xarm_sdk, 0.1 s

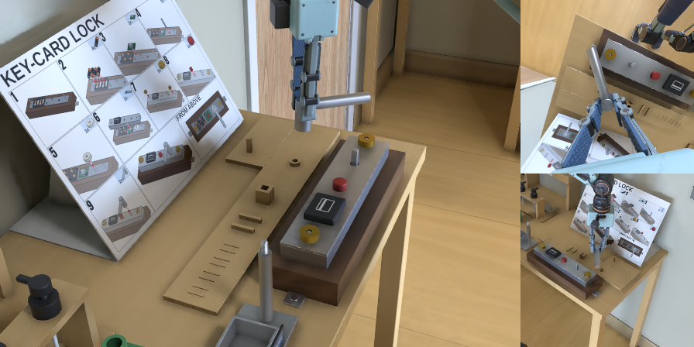R 438 -362 140, 2 0 -100, -45 89 -1, 25. Base. Camera 282 591 668, 19 -80 -56, -98 -21 -3
arm.set_servo_cartesian([438.3, -361.5, 139.7, -179.5, 1.3, -153.2])
arm.set_gripper_position(153)
base.move(0.0, 0.0, 0.0)

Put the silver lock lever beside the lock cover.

arm.set_servo_cartesian([411.2, -347.1, 148.8, -179.6, 0.4, -168.3])
arm.set_gripper_position(102)
